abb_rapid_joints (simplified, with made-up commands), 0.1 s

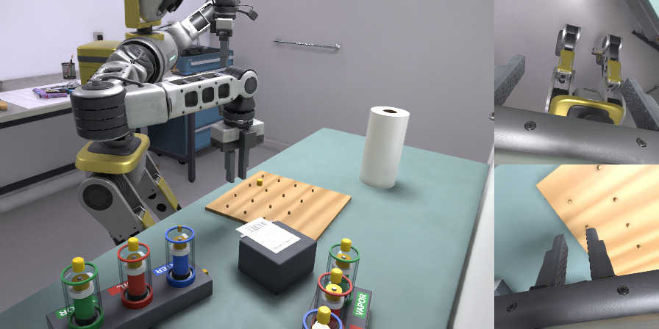R joints 54 86 -51 131 -90 94 96, 307 -333 101, 0 0 -100, 79 62 0, 23. L joints 126 40 -82 126 -49 98 -89, 254 115 287, 0 0 -100, 0 -100 0, 110. Torso joints 375. Base. Camera 311 -1145 476, 2 92 -39, 100 0 5
T_ROB_R: MoveAbsJ [54.0,86.0,-51.2,131.0,-90.0,93.9,96.1], v10, fine, tool0;
T_ROB_R: g_MoveTo 22.6;
T_ROB_L: MoveAbsJ [125.7,40.2,-81.7,126.1,-49.2,97.6,-89.1], v10, fine, tool0;
T_ROB_L: g_MoveTo 110.0;
Set_torso [374.8];
Set_base [0.0,0.0,0.0];

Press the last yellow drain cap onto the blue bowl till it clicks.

T_ROB_R: MoveAbsJ [56.9,73.2,-54.7,130.0,-94.8,98.1,94.0], v600, fine, tool0;
T_ROB_L: MoveAbsJ [125.6,40.2,-81.7,126.2,-49.2,97.5,-89.1], v10, fine, tool0;
